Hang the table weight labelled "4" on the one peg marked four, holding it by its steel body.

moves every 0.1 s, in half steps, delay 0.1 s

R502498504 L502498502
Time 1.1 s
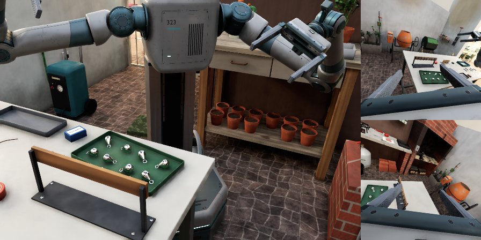C529 R405528431541542419425466444128e347574512 L563564449424529442435457563128e647605538

L496500502500502500500
L488502503500506498500
L472508501499514494500
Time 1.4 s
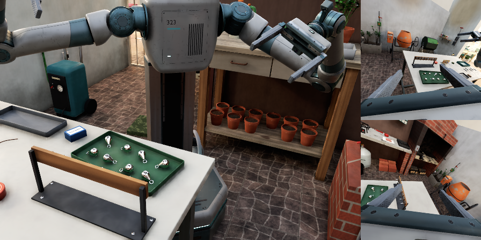C529 R405528431541542419424466444128e347574512 L563564448424529442435457563128e647605538

L454514499499522492494
L434520494497530488500
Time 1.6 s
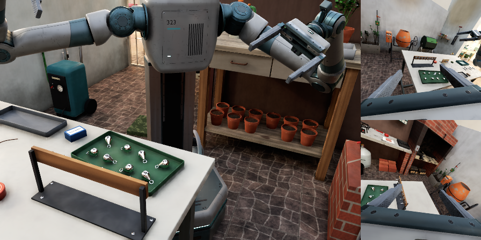C529 R405528431541542419424466444128e347574512 L561565448423529444437458565128e646605536

L420524493496538485490
L410528491496542485500
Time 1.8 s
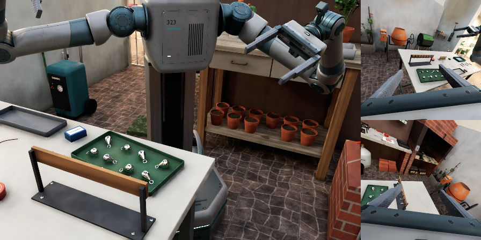C529 R405528431541542419424466444128e347574512 L556566448419532450441460570122e644605532

L408530491496544483490
L408532491494544483500
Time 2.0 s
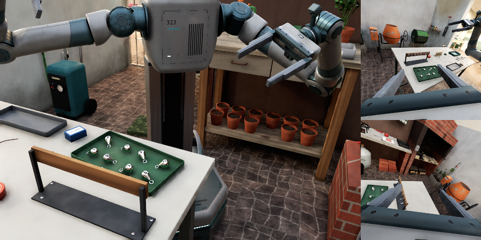C529 R405529431540542419424466444128e347574512 L549569447416535459448464577112e639604525

L408532491492546485490
L410532491492546485500
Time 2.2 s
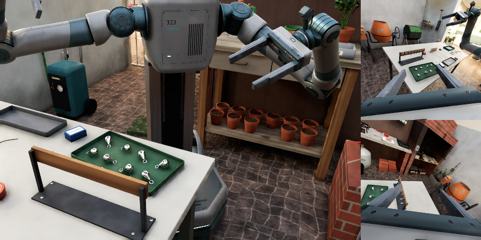C529 R404529431540542419424466444128e347574512 L542571446413538470456467584102e634604518

R502496502 L413532490492546485491
L415532490492544485500
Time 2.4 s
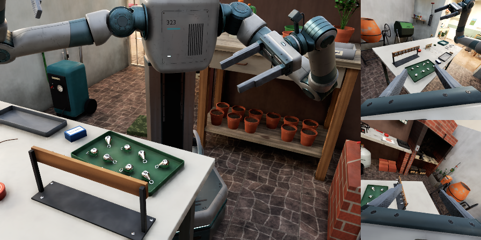C529 R404529431540542419424466444128e347574512 L534574445411541480467470589092e628603511

L415534488490544487490
L417536490490544487500
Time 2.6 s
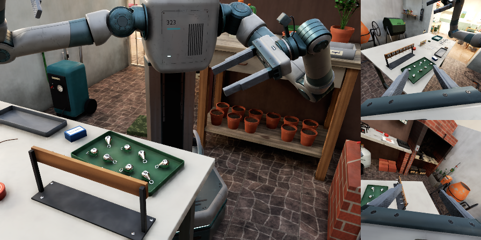C529 R404528431540542419424466444128e346574512 L527577443411545491477474594083e622601505

L419536490489544489491
L421538491487544488500
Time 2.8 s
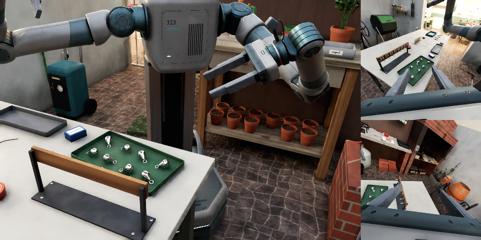C529 R404528431540542419424466444128e346574512 L520580442412548501489477597073e615599499

L421540491487546488490
L423542489487546488500
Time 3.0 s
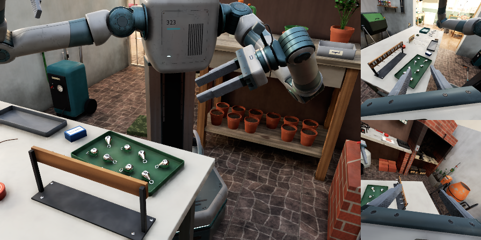C529 R404528431540542419424466444128e346573512 L513583441414551511501480598064e608597494

L423544489487544490492
L427546491485544490500
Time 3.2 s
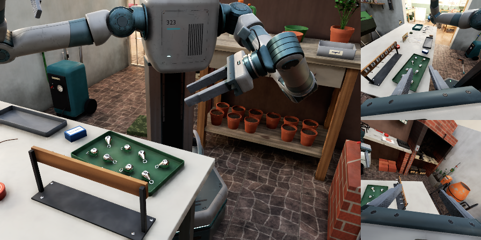C529 R404528431540542419424466444128e346573513 L507587440418554520513483598054e600594489

L428548493485544490500
L430550494485544492500
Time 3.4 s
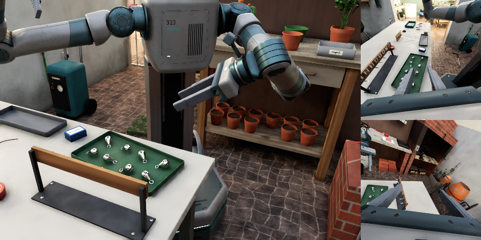C529 R404528431540542419424466444128e346573513 L500591439423557529525486596046e591591485

L432556496485546492500e387450466
L436560496485546494500e393440471
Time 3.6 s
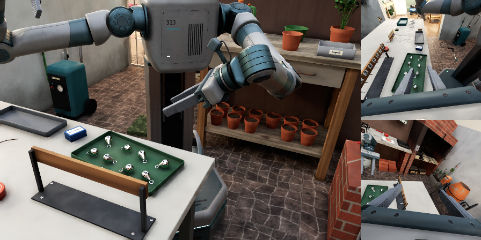C529 R404528431540542419424466444128e346573513 L494595438428560536537489592046e583588482

L440562499485546494500e394428475
L448566500485544494500e388430481
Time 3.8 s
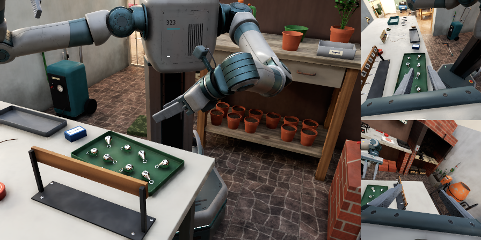C529 R404528431540542419424466444128e346573513 L489600438435562543549492587046e574583479

L453570503482544496500e379440488
L461572505484542496500e371456501
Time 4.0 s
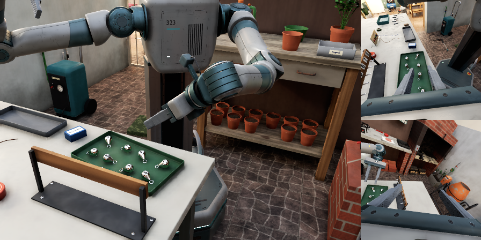C529 R404528431540542419424466444128e346573513 L484605437441565549560495580046e565578477

L469572508484540496500
L478564512488530497500
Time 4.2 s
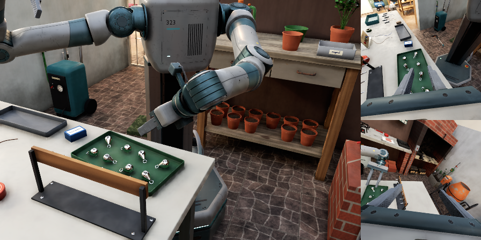C529 R404528431540542419424466444128e346573513 L480612437448567553570497572046e555574477

L486550512492518499500
L493534511
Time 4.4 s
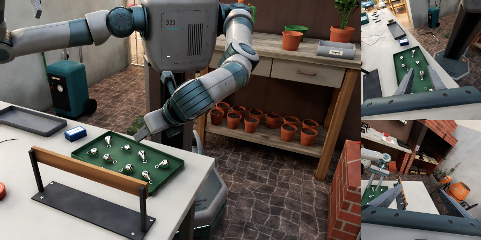C529 R404528431540542419424466444128e346573513 L478617438454569556577499564046e546572478

hold
hold
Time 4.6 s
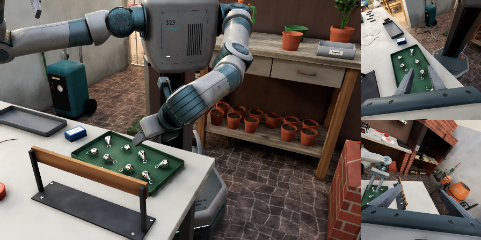C529 R404528431541542419424466444128e346573513 L477621438456570556579500562046e543573478

hold
hold
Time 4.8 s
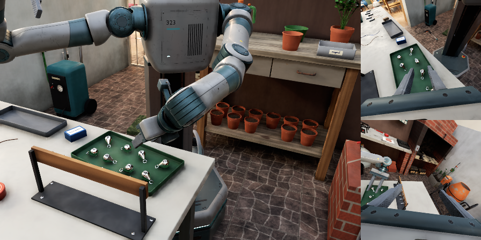C529 R405528431541542419425466444128e346573513 L477622438456570556579500562046e543573478

L501498506
L501502508
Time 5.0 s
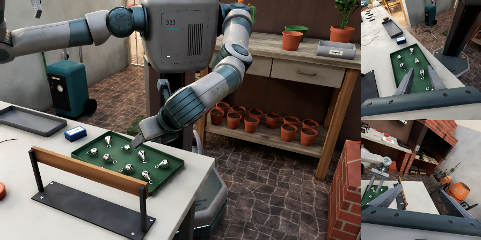C529 R404528431541542419424466444128e346573513 L477622439456570556579500562046e543573478

L501512512
L496526518498502500500
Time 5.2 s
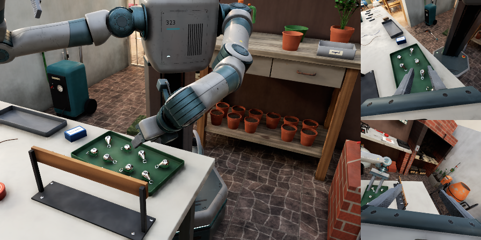C529 R404528431541542419424466444128e346573513 L476622439456570556579500562046e543574478

L493542525
L491554527
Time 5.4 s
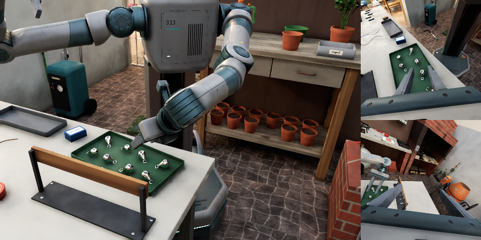C529 R404528431541542419424466444128e346573513 L476624440456571556579500562046e544575478

L491556525
L491552523
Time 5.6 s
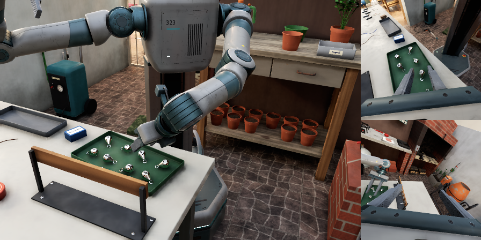C529 R404528431541542419424466444128e346573513 L475628441457571556579500561046e546579479

L494538517
R502498504 L497526512500500498500
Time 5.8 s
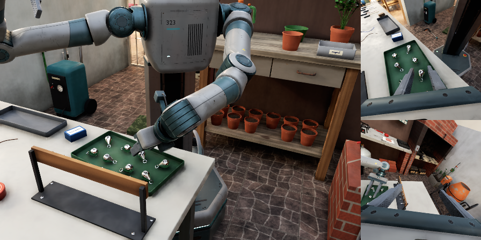C529 R405528431541542419424466444128e346573513 L474633443457571556579500561046e547582479

L499514508
hold
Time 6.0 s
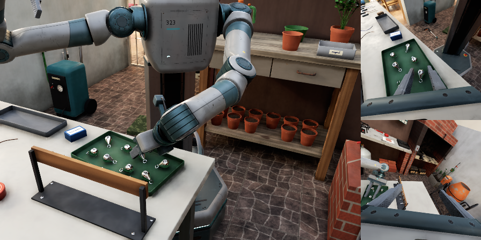C529 R404528431541542419424466444128e346573513 L474636444457571556579500561046e547584480

hold
L502498504500500500460
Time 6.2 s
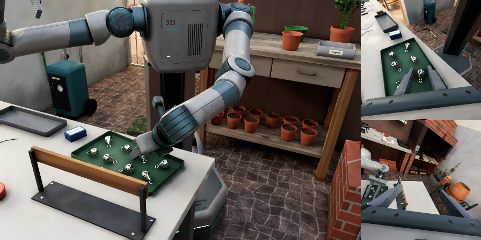C529 R404528431541542419424466444128e346573513 L474637444457571556579499561046e546584480

L502498502500500502460
L502498502500500502469
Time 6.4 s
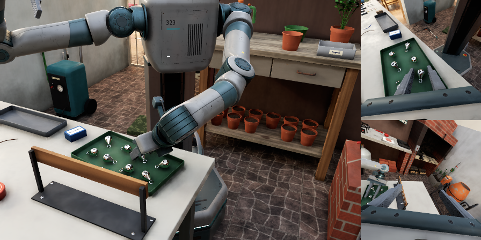C529 R404528431541542419424466444128e346573513 L474637444458571556579499561031e546584480

hold
hold
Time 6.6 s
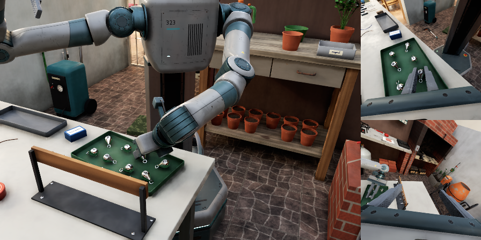C529 R404528431541542419424466444128e346573513 L474637444457571556579500561023e546584480

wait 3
L503496506
L503496508
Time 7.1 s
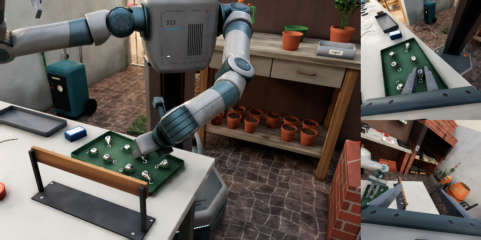C529 R404528431541542419424466444128e346573513 L474637444457571556579500561023e546584480

hold
L503494506
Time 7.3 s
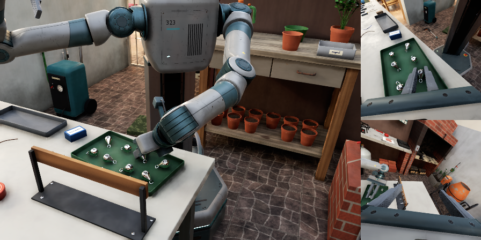C529 R404529431541542419424466444128e346573513 L474637444457571556579500561023e547585480

hold
hold
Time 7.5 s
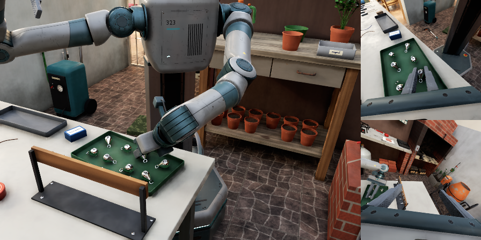C529 R405528431541542419424466444128e346573513 L474637445457571556579500561023e548585480

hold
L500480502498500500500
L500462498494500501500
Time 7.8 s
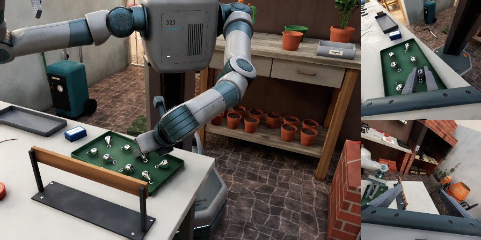C529 R404528431541542419424466444128e346573513 L474636445457571556579500561023e548585480

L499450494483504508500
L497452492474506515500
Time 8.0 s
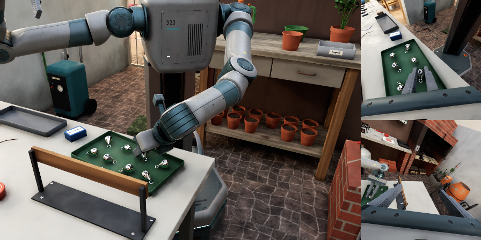C529 R404529431541542419424466444128e346573513 L474634444457572555579501561023e549584479

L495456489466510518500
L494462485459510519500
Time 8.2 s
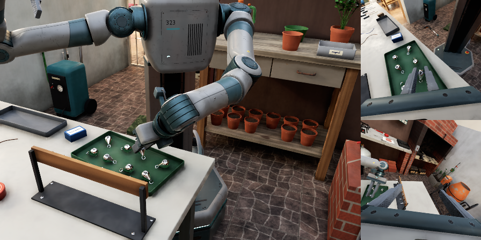C529 R404528431541542419424466444128e346573513 L473630443456574551580507559025e553583479

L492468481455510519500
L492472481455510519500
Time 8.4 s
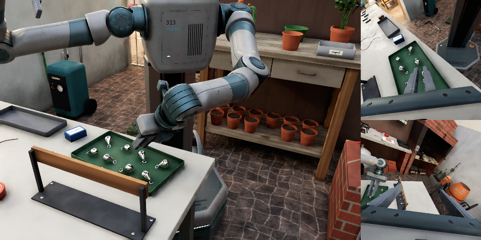C529 R405528431541542419425466444128e346573513 L473627442453577544581517556001e558583479

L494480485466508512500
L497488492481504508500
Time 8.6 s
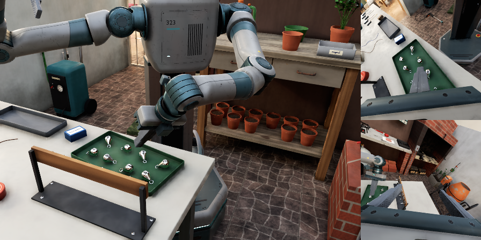C529 R404528431541542419424466444128e346573513 L472625440450579536582528550000e563583479

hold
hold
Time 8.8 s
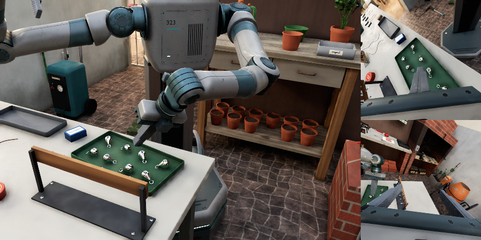C529 R405528431541542419424466444128e346573513 L472624439449580530582534547000e565583479

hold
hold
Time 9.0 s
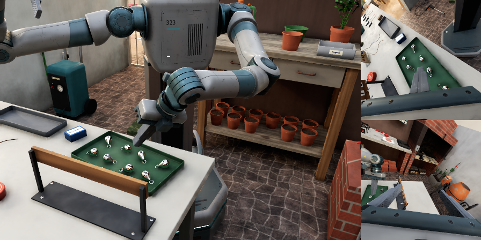C529 R404528431541542419424466444128e346573513 L471624439448580530581535546000e566584479

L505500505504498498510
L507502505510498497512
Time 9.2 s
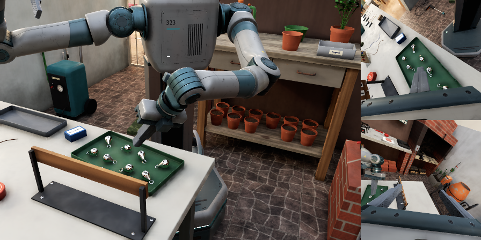C529 R404529431541542419424466444128e346573513 L471624439448580530581535546000e566584479

L511506505519496496500
L511510507525496495512
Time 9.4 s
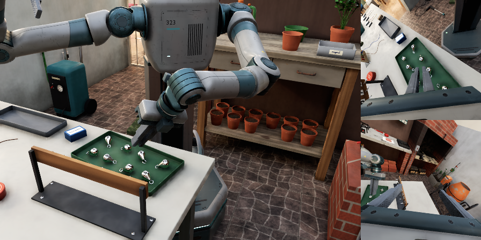C529 R405528431541542419424466444128e346573513 L472624439449580531581534548012e565584479

L513514510531494494500
L511516509535492490513
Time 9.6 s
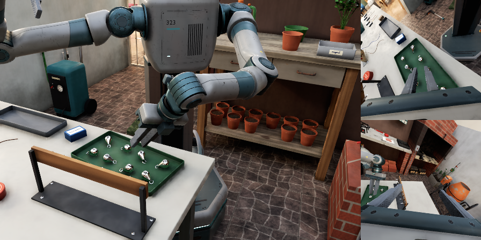C529 R404528431541542419424466444128e346573513 L473625439449578536581529551024e563583479

L509518513540492489500
L507518513542490489509
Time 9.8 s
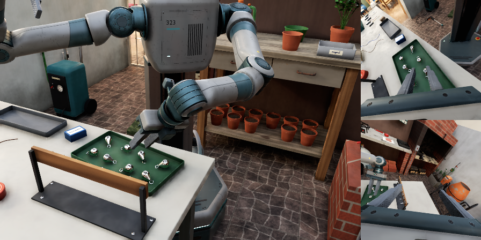C529 R404528431541542419424466444128e346573513 L474627440450576542581523555037e560583479

L504518515539492491500
L502518514535492492500
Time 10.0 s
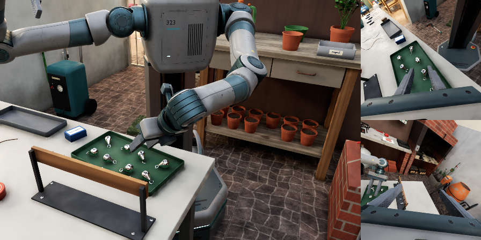C529 R404528431540542419424466444128e346573513 L474628440451572550580513559046e554582479

L498526518523496495500
L496534518513498495500
